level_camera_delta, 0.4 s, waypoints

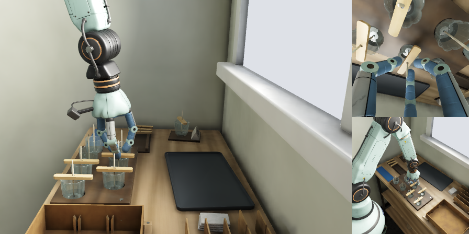R -128 314 849, 16 99 6, 0 -7 100, 23, tips 0 -27 146, 14 8 147, -13 7 148. Base. Camera 390, 1 26 97, 100 -4 0

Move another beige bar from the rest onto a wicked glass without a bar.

R500495501500500500502t500500500i501500499m498502499
